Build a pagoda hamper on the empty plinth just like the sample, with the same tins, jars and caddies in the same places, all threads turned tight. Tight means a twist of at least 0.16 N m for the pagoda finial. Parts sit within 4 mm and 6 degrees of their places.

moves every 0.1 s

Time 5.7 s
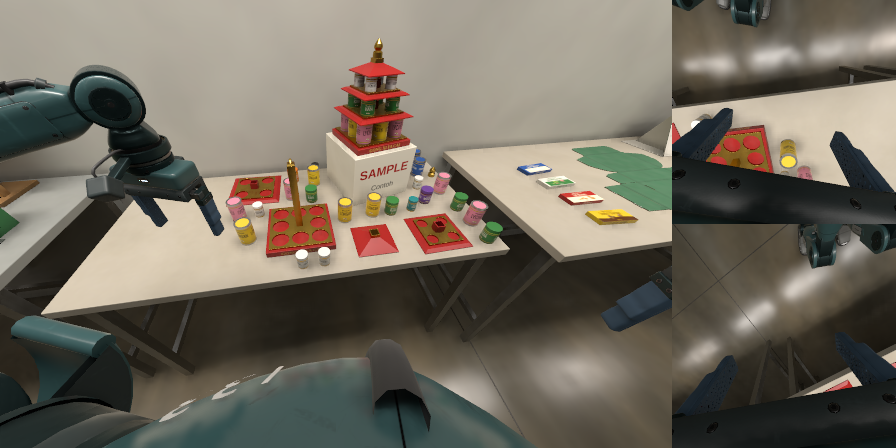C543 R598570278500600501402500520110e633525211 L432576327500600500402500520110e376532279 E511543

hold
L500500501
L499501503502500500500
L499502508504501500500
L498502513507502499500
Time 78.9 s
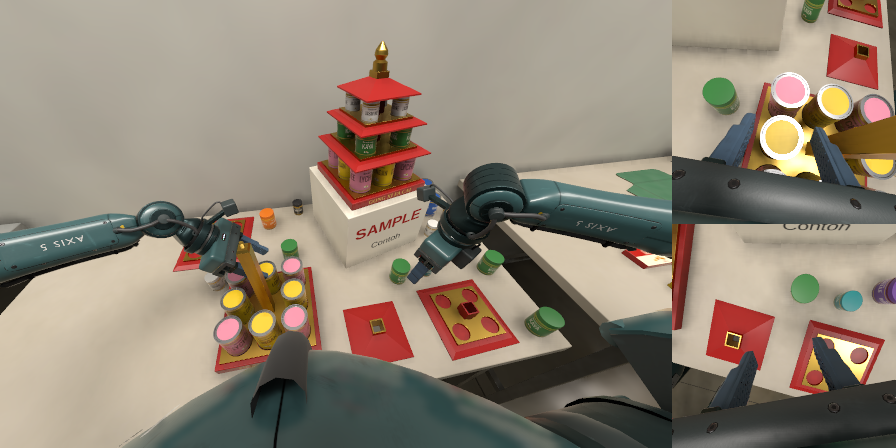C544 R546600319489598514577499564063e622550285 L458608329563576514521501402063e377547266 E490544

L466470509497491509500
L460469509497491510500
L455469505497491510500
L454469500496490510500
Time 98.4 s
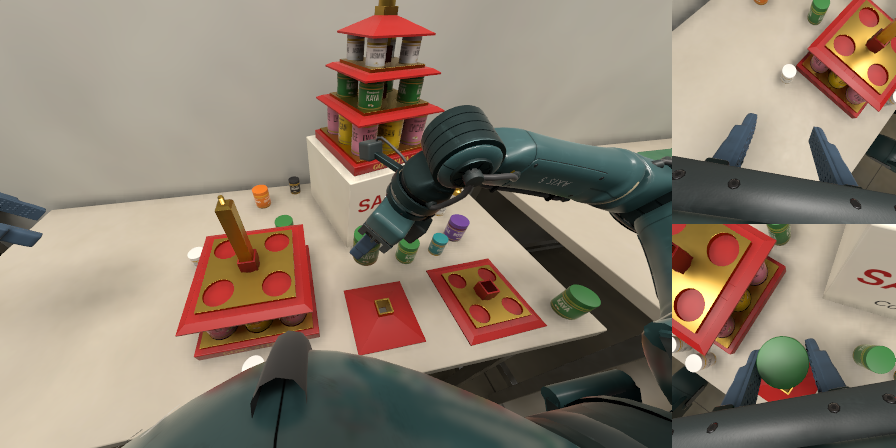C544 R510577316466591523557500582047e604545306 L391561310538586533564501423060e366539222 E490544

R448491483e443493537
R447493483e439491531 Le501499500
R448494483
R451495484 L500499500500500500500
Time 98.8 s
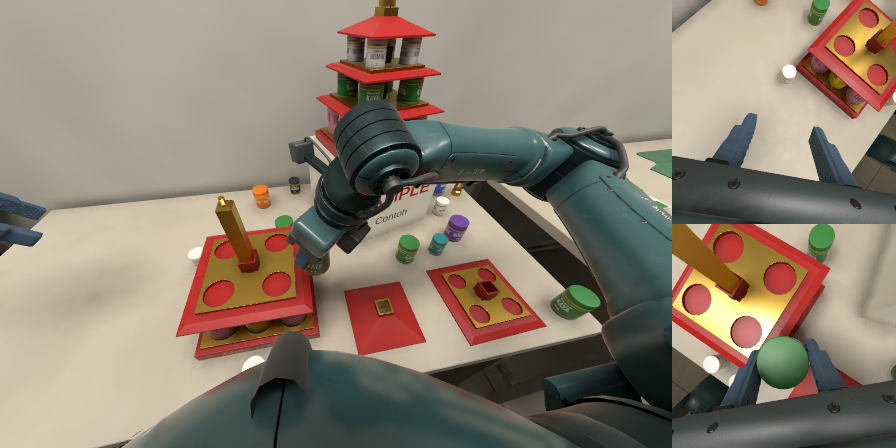C544 R488575309466591523557500582047e579541320 L391561310538586533564501423060e366538222 E490544

R457498486
R464500488
R476505492
R486510495
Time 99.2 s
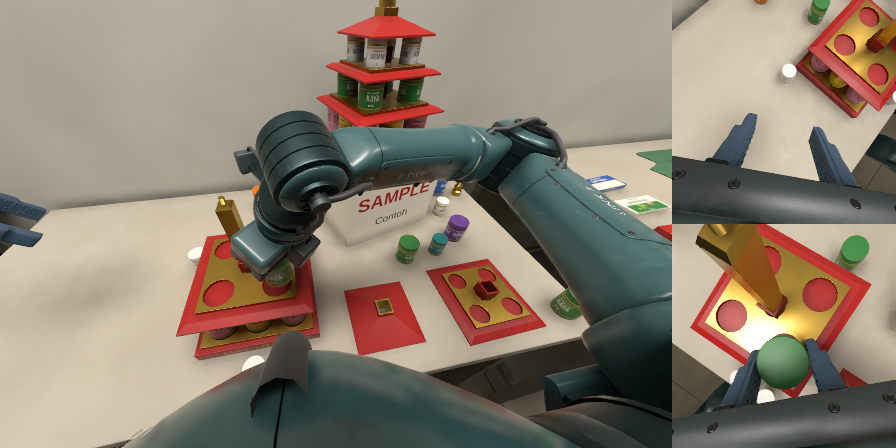C544 R475576305466591523557500582047e561540323 L391561310538586533564501423060e366538222 E490544

R494512498
R498510499
R500506500
hold
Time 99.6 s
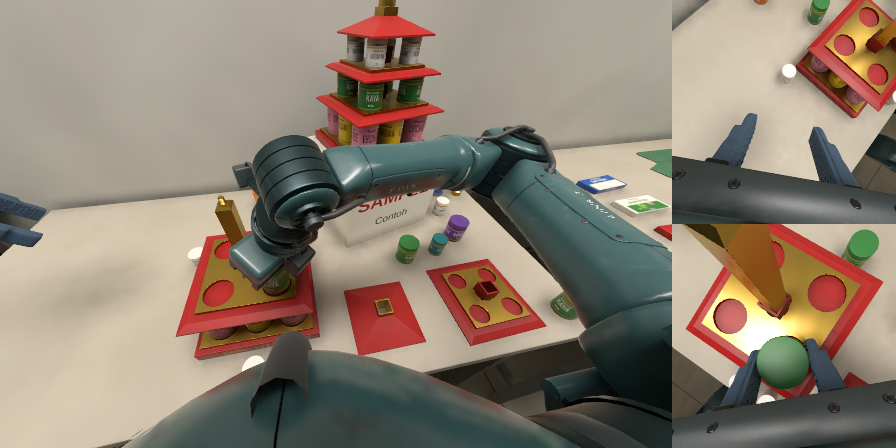C544 R473580304466591523557501582047e559542323 L391561310538586533564501423060e366538222 E490544

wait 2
R500500500
R500501500
R500503500
R500504500
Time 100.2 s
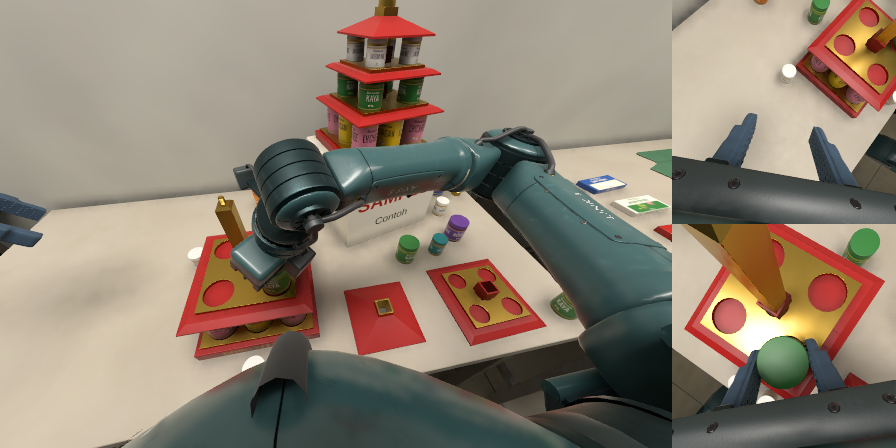C544 R473581305466591523557501582047e559543323 L391561310538586533564501423060e366538222 E490544

R500505500
R500505500
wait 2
R500500500
hold
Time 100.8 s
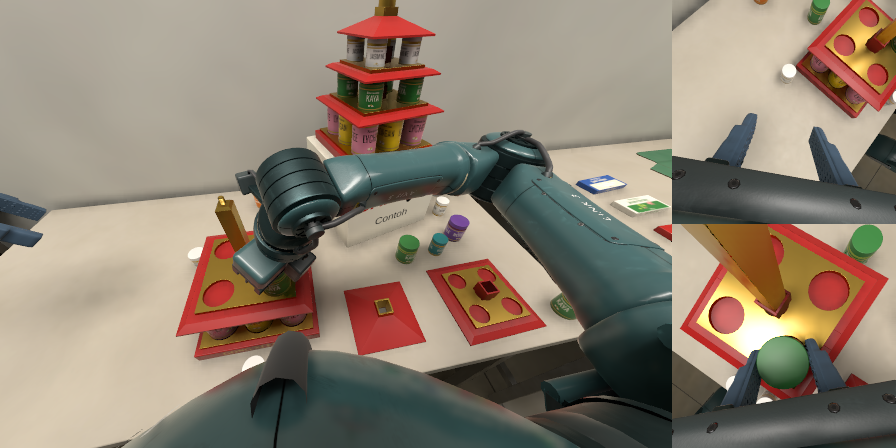C544 R473582305466591523557501582047e560544323 L391561310538586533564501423060e366538222 E490544

R500501500501500500511
hold
hold
hold
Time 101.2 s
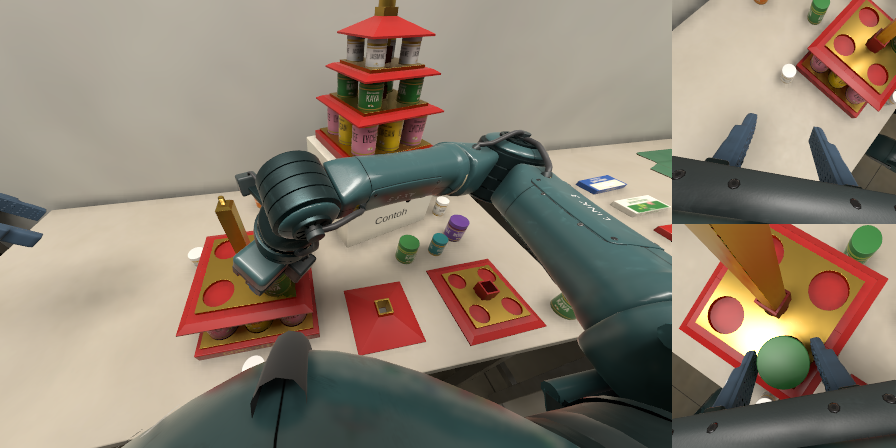C544 R473582304466591524557500582058e560544323 L391561310538586533564501423060e366538222 E490544

R500498500
R500489500
R500480500
R501477500499500500500
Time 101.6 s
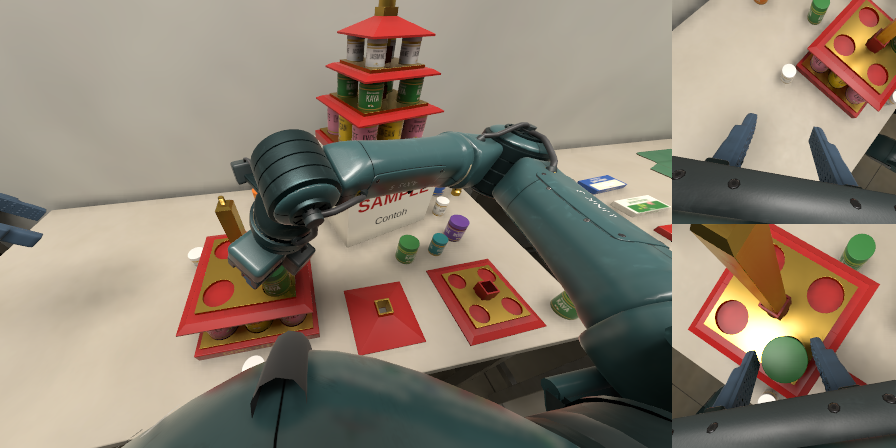C544 R473577304465591524557500582058e559541323 L391561310538586533564501423060e366538222 E490544

R502478501499499500500
R510482505499498499500
R519487509499497498509
R531492515498496497500
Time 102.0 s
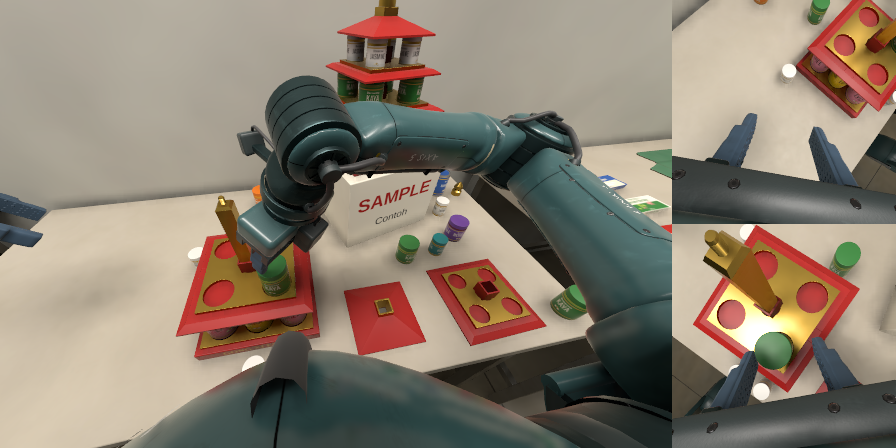C544 R479570307466592521554501584066e563538323 L391561310538586533564501423060e366538222 E490544

R541495520498495496500
R546499523498495496500
R548501525498495497500
R548504525498496497500
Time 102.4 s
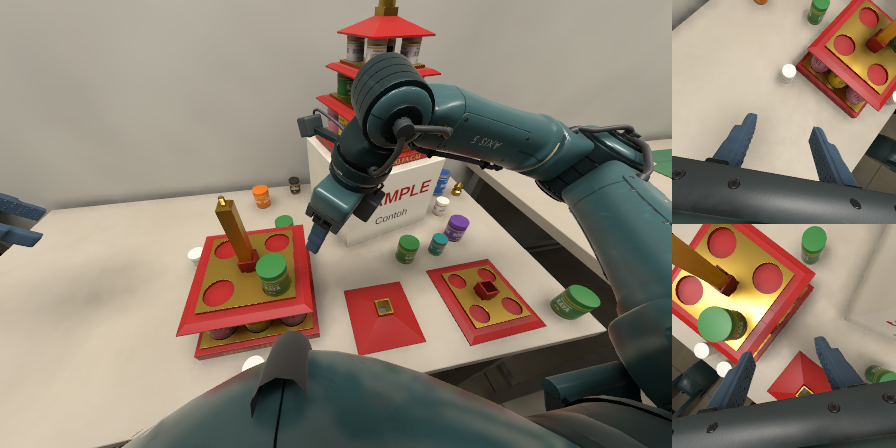C544 R498570317469594516548501588067e583540318 L391561310538586533564501423060e366538222 E490544

R548505524499496496500
R548508524499496496500
R547510524499496497500
R547514524498496497500
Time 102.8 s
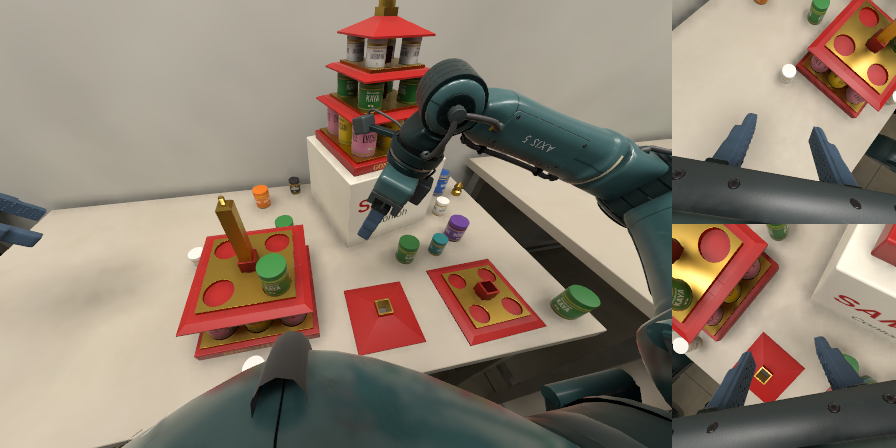C544 R519573327473595513543500590067e602544308 L391561310538586533564501423060e366538222 E490544

R545516523498496496500
R544521523499496496500
R541525521499495496500
R535531518499496497500e517506481
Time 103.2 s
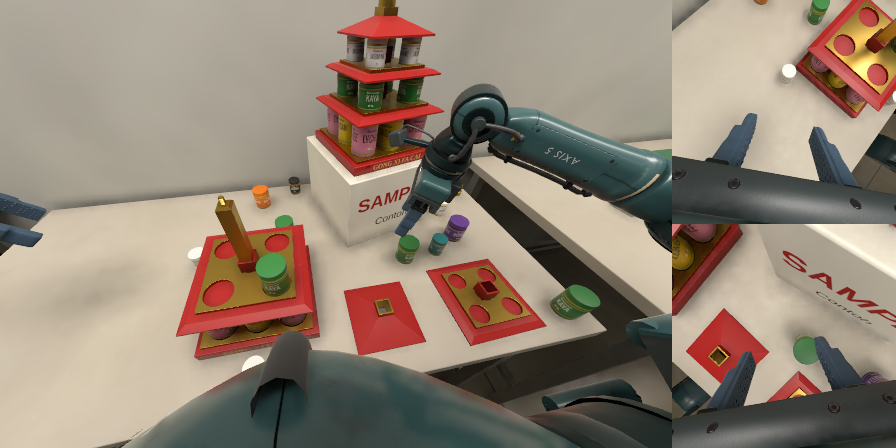C544 R537583337477597509537500593067e613547298 L391561310538586533564501423060e366538222 E490544

R527533514499497497500e512504486
R517532508500497498500
R510528504500498498500
R504521502 L500500500
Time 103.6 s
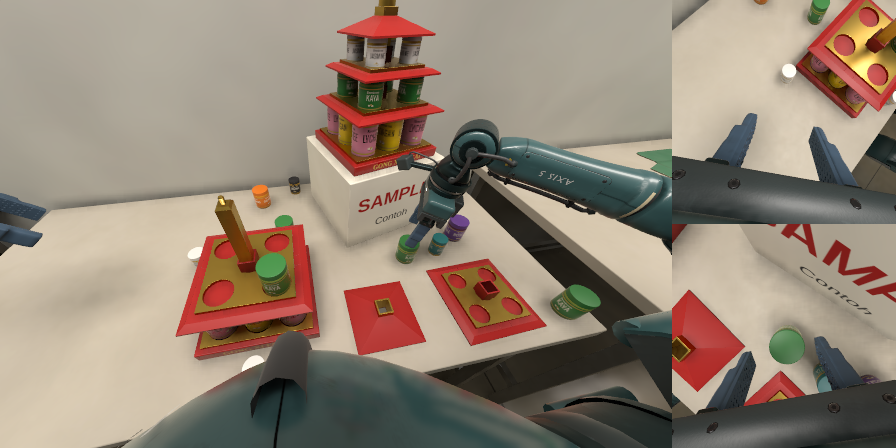C544 R544596340480598507533500594067e616550294 L391561310538586533564501423060e366538222 E490544

R501513501
R499506500
hold
hold
hold
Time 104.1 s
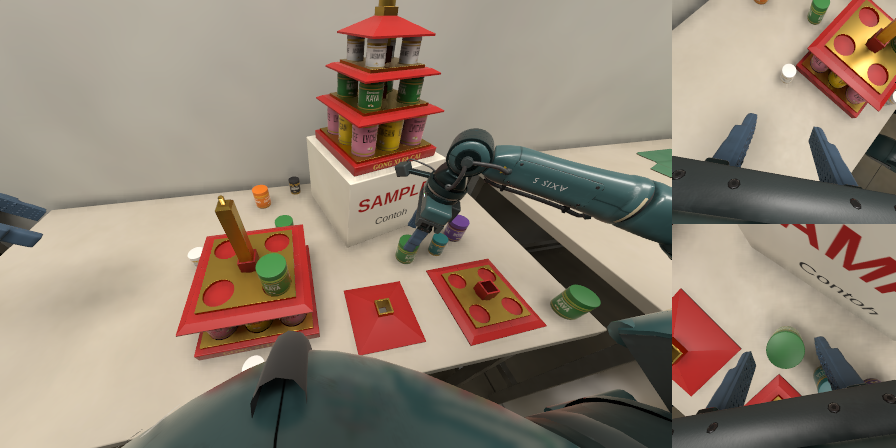C544 R544598340480598508534499594067e616551294 L391561310538586533564501423060e366538222 E490544

R500507500
R500514500
R500520500
R500520500
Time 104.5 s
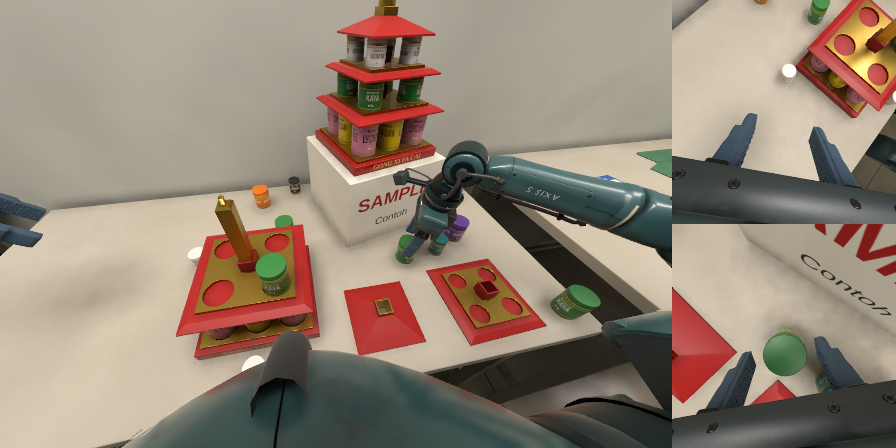C544 R544604340480598508534499594067e616552293 L391561310538586533564501423060e366538222 E490544

R500518500
R500514500500500500469
R500509500
R500504500
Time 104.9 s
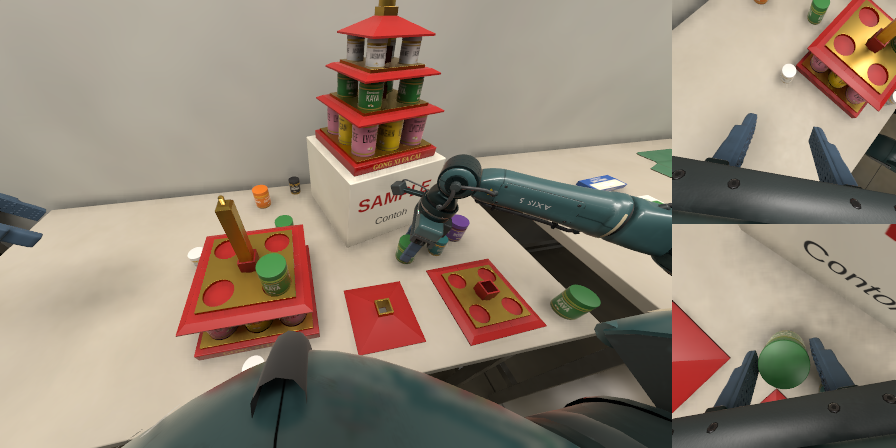C544 R544609340480598508533499594052e616554293 L391561310538586533564501423060e366538222 E490544

R500502500
hold
hold
R500492500
R498484498500499500500
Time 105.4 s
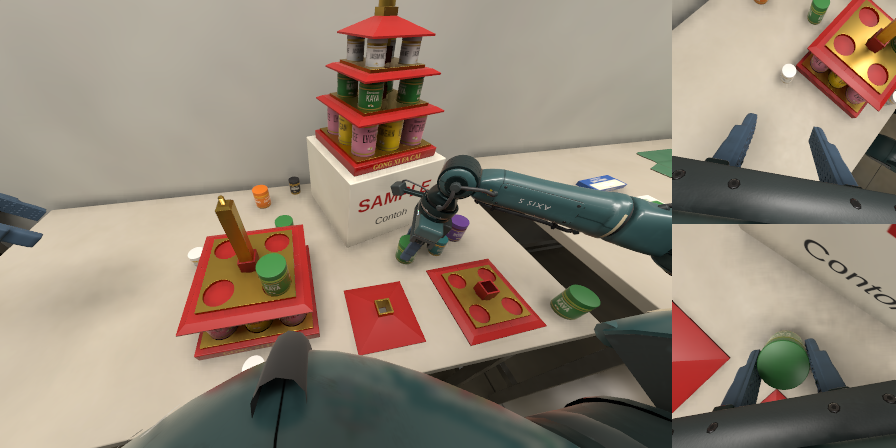C544 R544609340480598507533500594047e616554293 L391561310538586533564501423060e366538222 E490544

R490476492500498500500
R480475485500497500500
R470473479500496500500
R463473476500495500500
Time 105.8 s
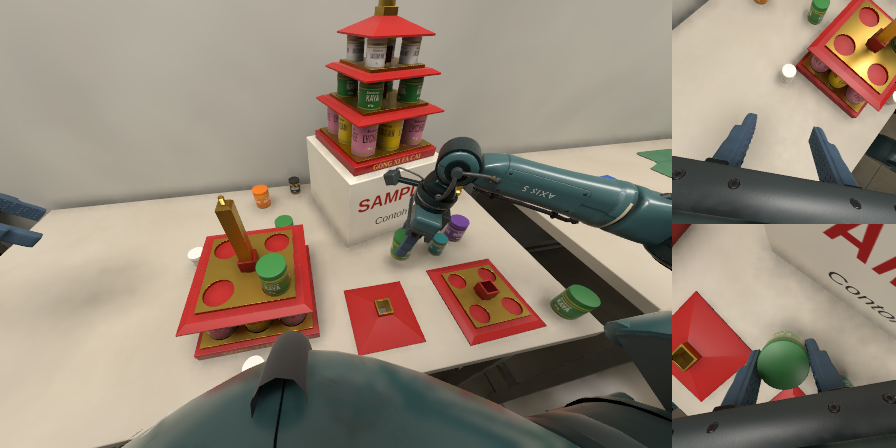C544 R536598334480598507530499595047e614552297 L391561310538586533564501423060e366538222 E490544

R459474476500495500500
R456475478500496500500e469493529
R454477482500496500500e462490531
R452478485500496500500
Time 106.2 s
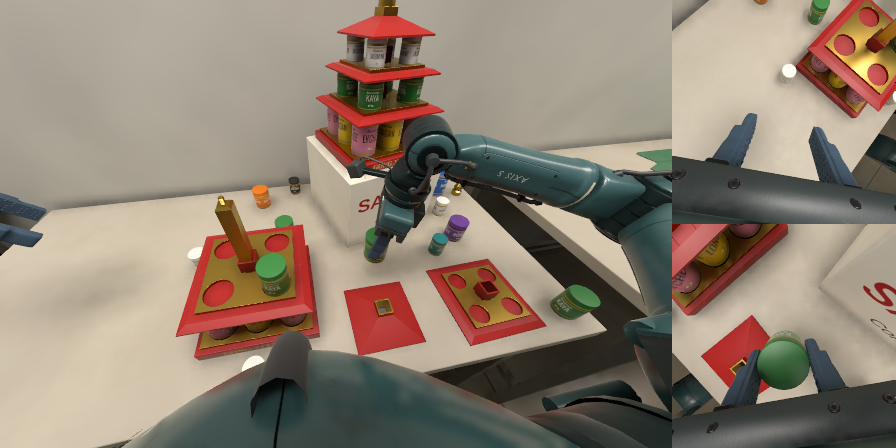C544 R517588325480598506523499597047e601550309 L391561310538587533564501423060e366538222 E490544

R450479489500496500500
R449479493500495501500
R448481498500495501500
R448483502500496500500
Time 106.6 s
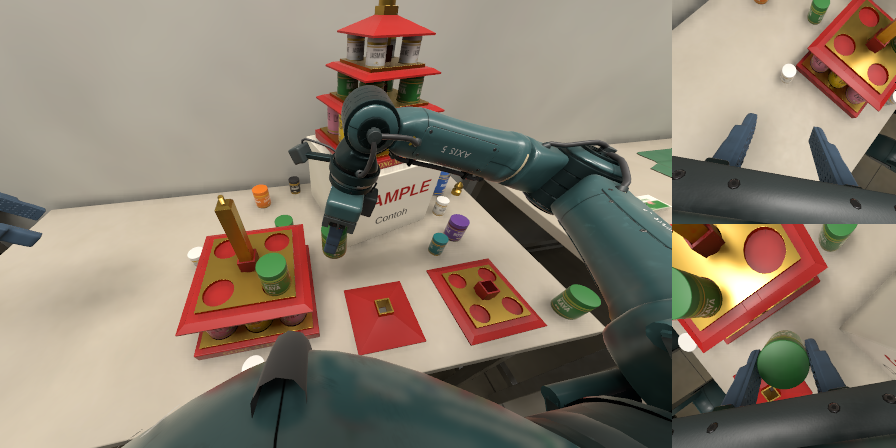C544 R496579322479598504517500599047e580545319 L391561310538587533564501423060e366538222 E490544

R450486506500496500500
R452488509500496501500
R459493511500496501500
R467498510500496501500
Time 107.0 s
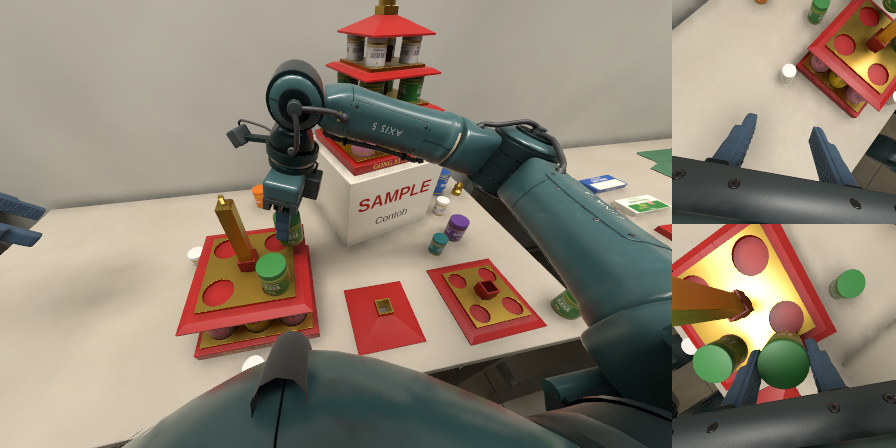C544 R476574325479598502511500599047e560541323 L391561310538587533564501423060e366538222 E490544

R478505508500497501500
R487510505501498500500
R495513503
R499511501
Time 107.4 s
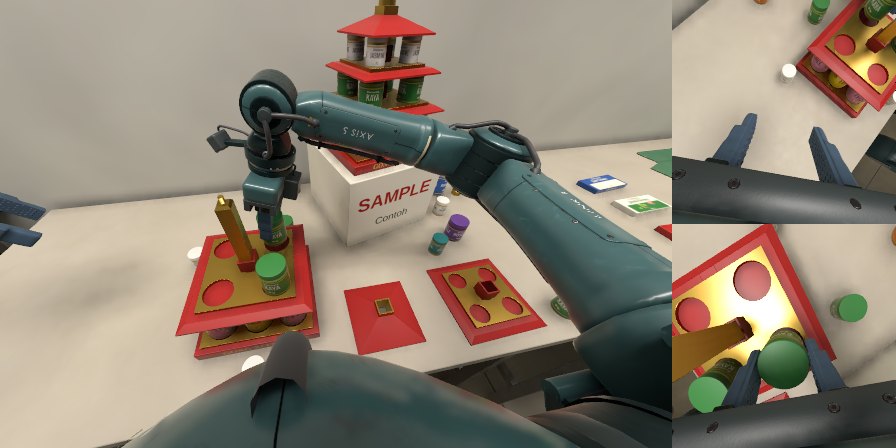C544 R469578327479598502508499600047e554543323 L391561310538586533564501423060e366538222 E490544

R501506500500500501500
hold
hold
hold
R500500500
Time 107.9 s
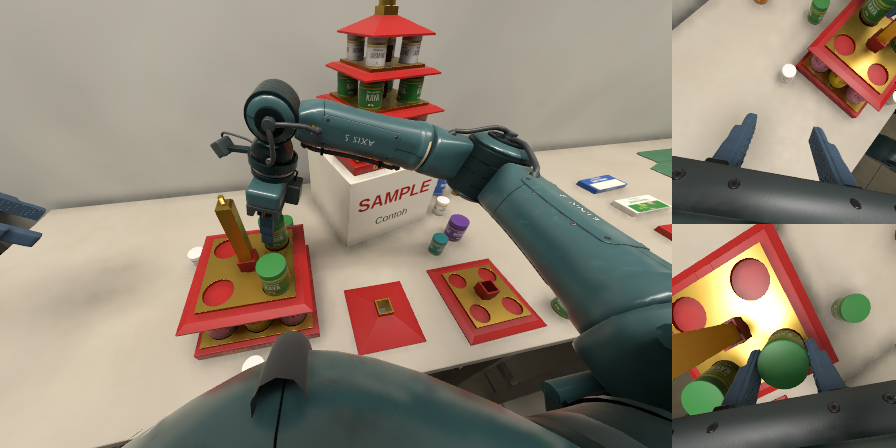C544 R470580327478598502508500600047e554544323 L391561310538586533564501423060e366538222 E490544

R500501501
R500503501
R500504500
R500505500
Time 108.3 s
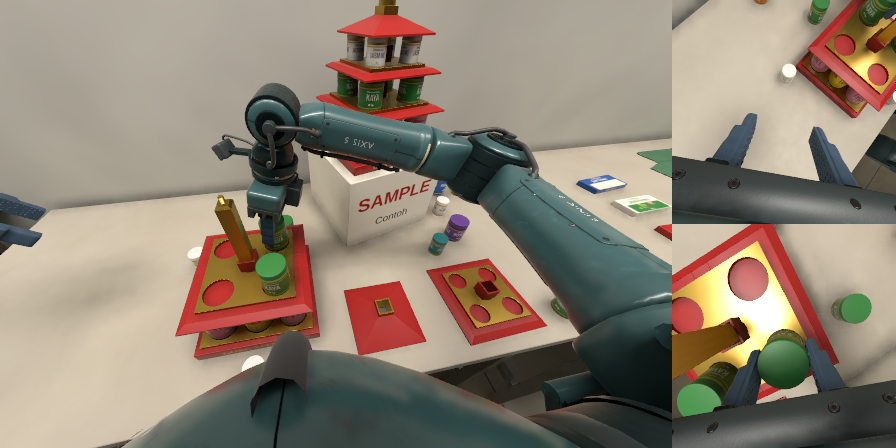C544 R470581328478598502508499600047e555544323 L391561310538586533564501423060e366538222 E490544

R500505500
hold
hold
R500501499500500500511 L504497506499502501500
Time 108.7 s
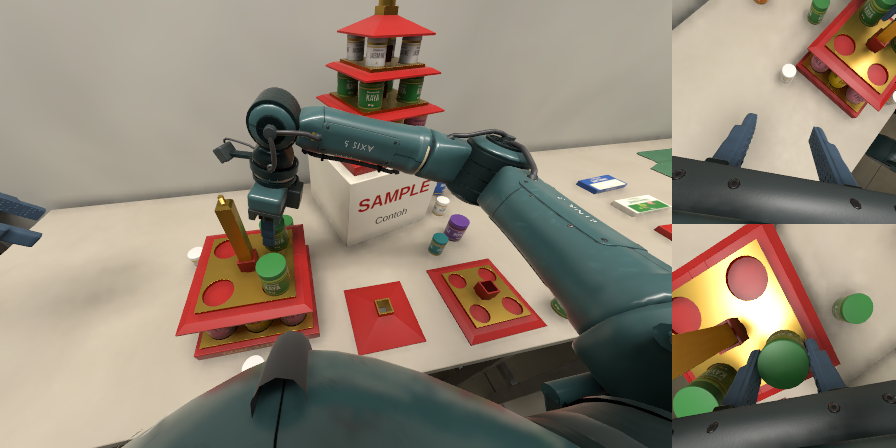C544 R470582328478598502508499600048e555545323 L391561310538587532564501423060e366538222 E490544

R500499499 L510494514498505502507
R500490500 L518497525497507503500
R500480501 L525504534497507504500
R501475500 L531510539498507504500
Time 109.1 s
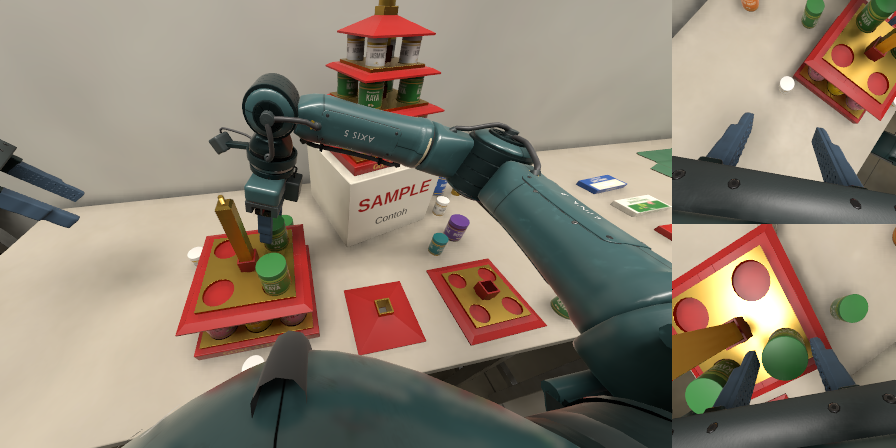C544 R470577328478598502508499600058e554543323 L399561321537589525556500417067e367535235 E490544

R503473500500501501500 L535513539498508504500
R512473498500502502500 L537515537498508504500e514491548
R523472498500503504503 L539517536498507505500
R534473496500504505500 L541518533499507504500
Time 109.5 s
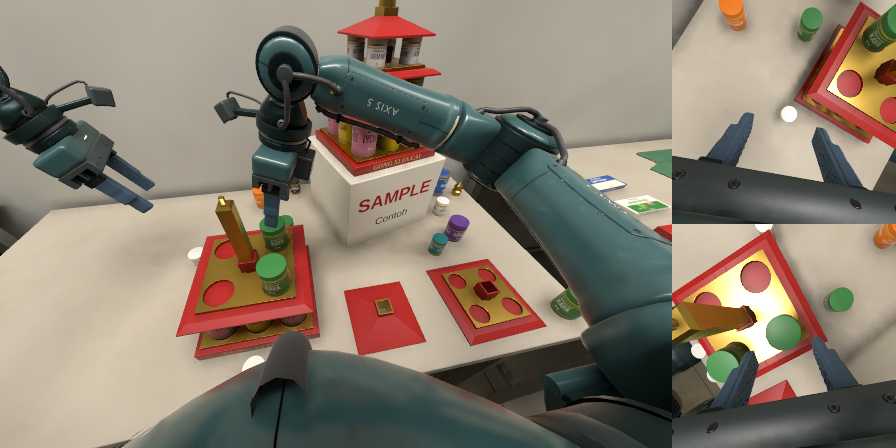C544 R476566327474597503511500599061e559538323 L415567337534592518546500411067e372532256 E490544

R541472495501505505500 L543519530499507504500
R546473495501505505500 L544521527498507504500
R547475495500504505500 L545520525498506504500
R548477494500504505500 L546522522499506504500
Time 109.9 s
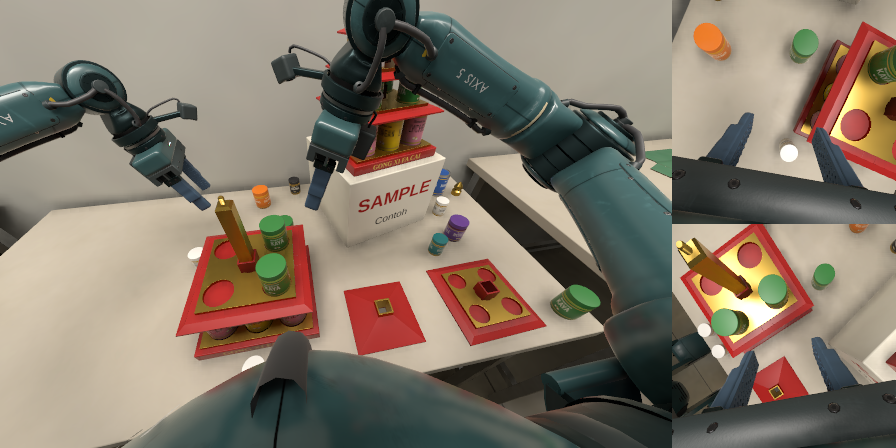C544 R495554325467594506518500598061e578536320 L434576348530595512537500407067e383533273 E490544

R548477494501504504500 L547522519499507504500
R549479494501504504500 L547523516499507504500e532502531
R549480494500504504500 L547524514499507504500
R550481494500505505500 L546524511500507504500
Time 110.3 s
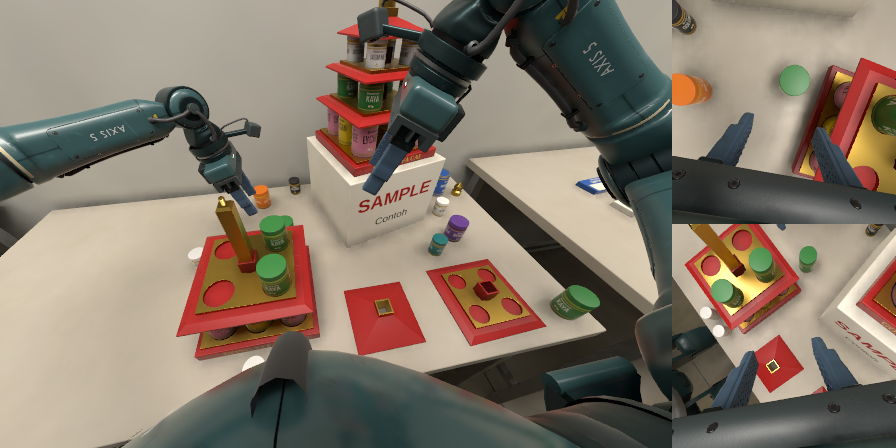C544 R516545322461592510524500597061e597536311 L454586355525596507527500404067e397534288 E490544

R549483495501504505500 L542524507500507504500
R547485495501504505500 L533522505500506504500
R544488495501504504500 L524520503499505503500
R537493496501504504500 L513517502499504502500
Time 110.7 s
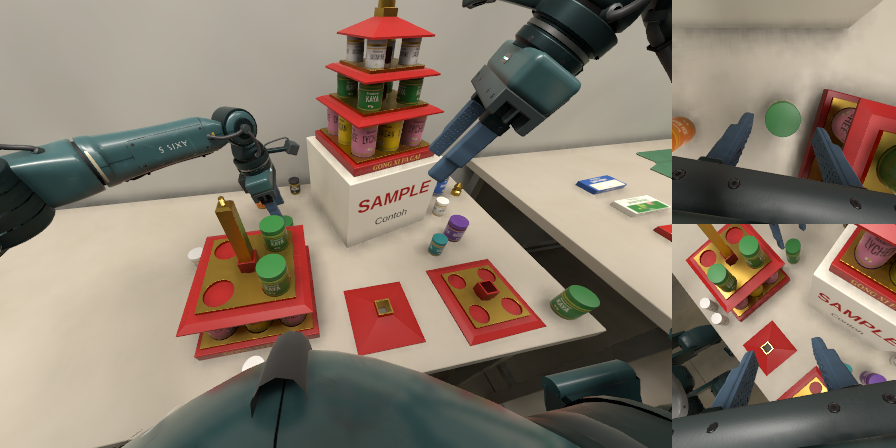C544 R536539320455588514530500595061e614538297 L467596357521598504519500402067e409538295 E490544

R529498497501504503500 L505512501
R519503498501503503500 L500506500
R510506499501502502500
hold
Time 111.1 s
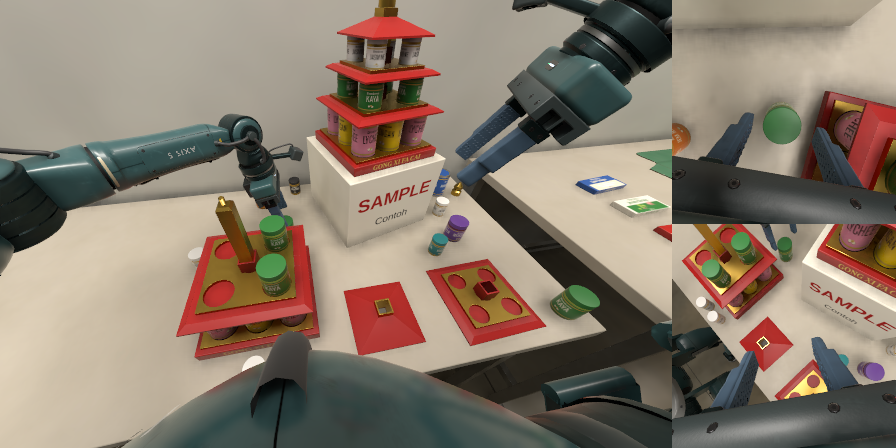C544 R543541319453586518534500594061e623540286 L467598357521598504518500402067e410539296 E490544

R501502500 L500500500
hold
hold
L500507501
L500514501501500500500
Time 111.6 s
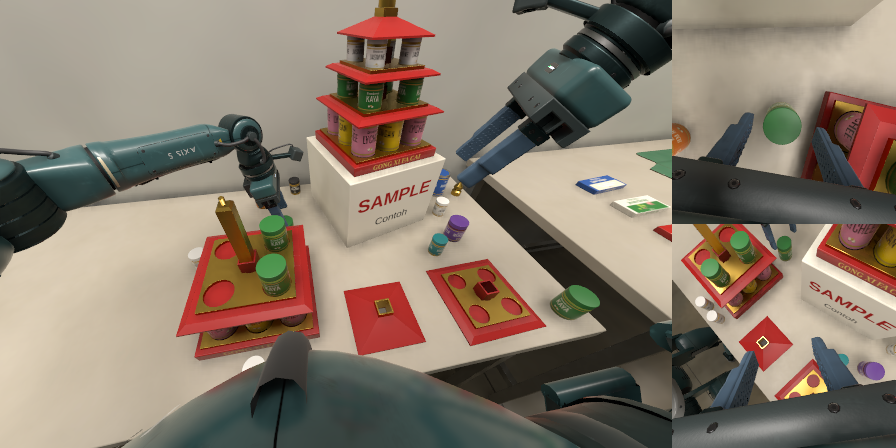C544 R543541319453586518534500594061e623540285 L467599357521598504518500402067e410540296 E490544

L500520500
L499521500
L499519500
L500514500500500500469
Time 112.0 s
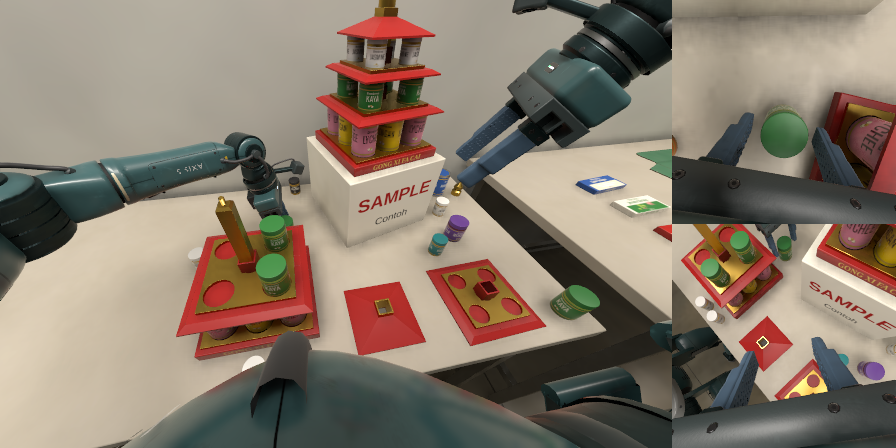C544 R543541319453586518534500594061e623540285 L467607357521598504518501402067e410544296 E490544

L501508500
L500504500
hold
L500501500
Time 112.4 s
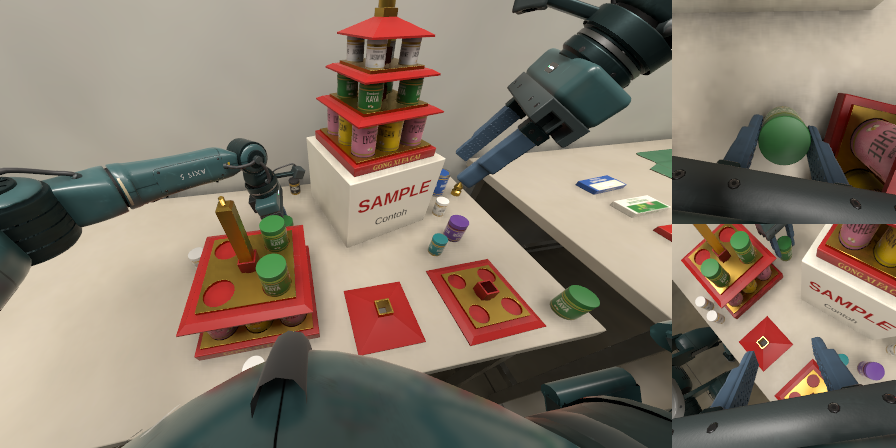C544 R543541319453586518534500594061e623540285 L467609357521598504518501402047e411545296 E490544

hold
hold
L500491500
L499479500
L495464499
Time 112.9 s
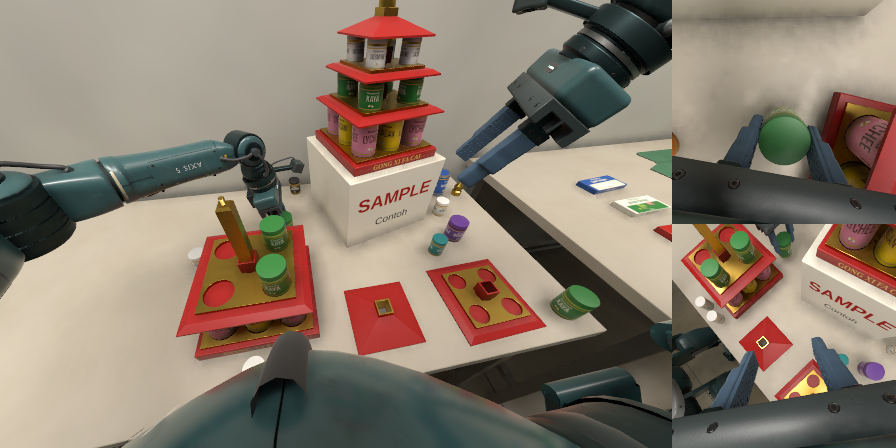C544 R543541319453586518534500594061e623540285 L467604357521598504518501402048e410543296 E490544

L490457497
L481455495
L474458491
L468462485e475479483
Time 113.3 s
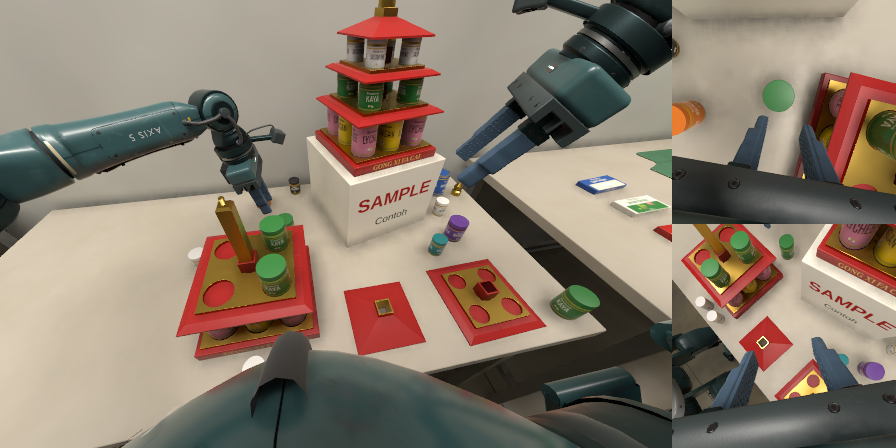C544 R543541319453586518534500594061e623540285 L458585354521598505518501402036e404535292 E490544

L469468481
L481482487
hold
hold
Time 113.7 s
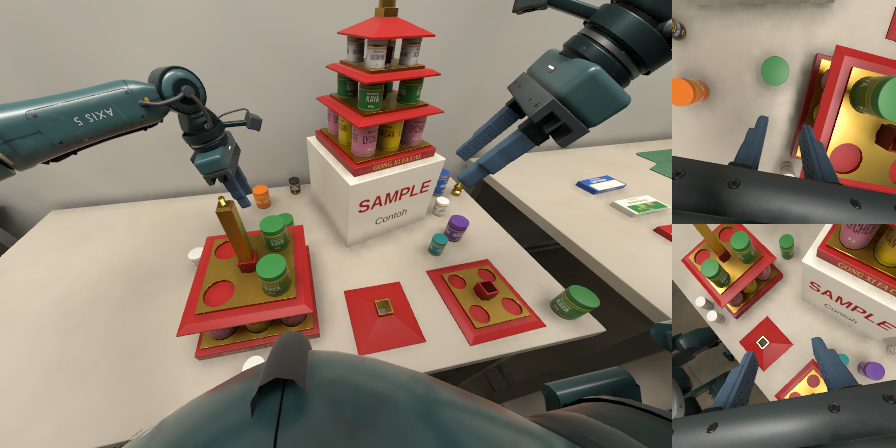C544 R543541319453586518534500594061e623540285 L451579350521598505518501402036e397530287 E490544

L505500503500500500531
L510501506
L518510511
L524521515
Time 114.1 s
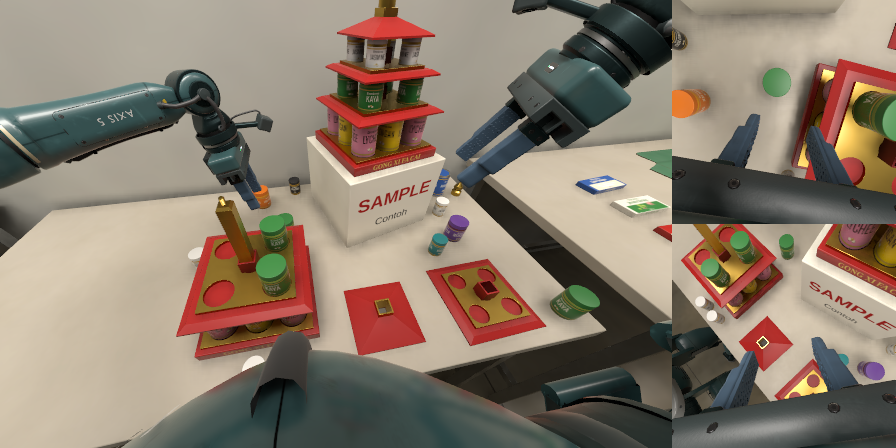C544 R543541319453586518534500594061e623540285 L457582353521598505518501402058e400531290 E490544

L526529516
L524530514500500500500
L518528511
L513524508
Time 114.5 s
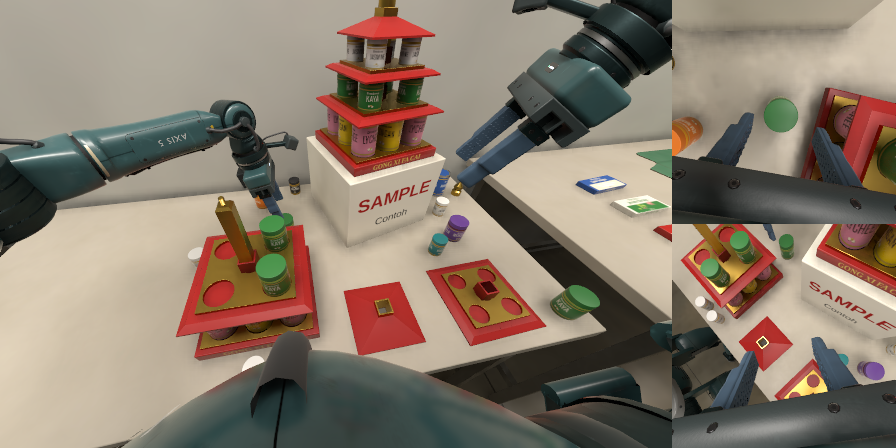C544 R543541319453586518534500594061e623540285 L466594359521598504518500402067e410537296 E490544

L506518504500500500500
L502512502
L500506500
hold
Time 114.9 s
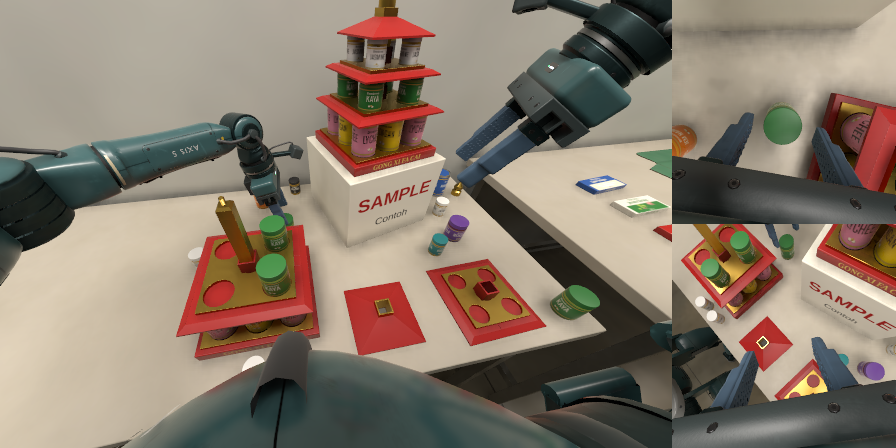C544 R543541319453586518534500594061e623540285 L467598359521598504518500402067e412540297 E490544

L500500500
hold
L500501500
L500506500
L500513500
L500519500
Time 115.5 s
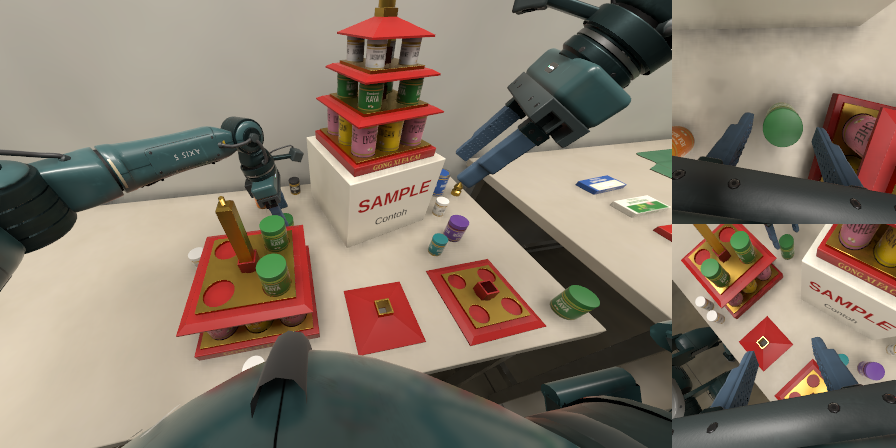C544 R543541319453586518534500594061e623540285 L467601359521598504518500402067e412541297 E490544

L500521500
L499519500
L500514500500500500469
L500508500
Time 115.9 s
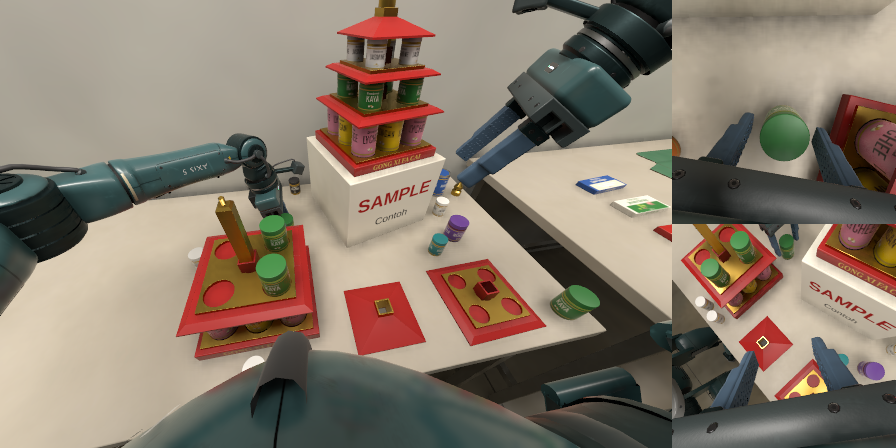C544 R543541319453586518534500594061e623540285 L467608359521598504518500402062e412545297 E490544

L500504500
hold
hold
hold
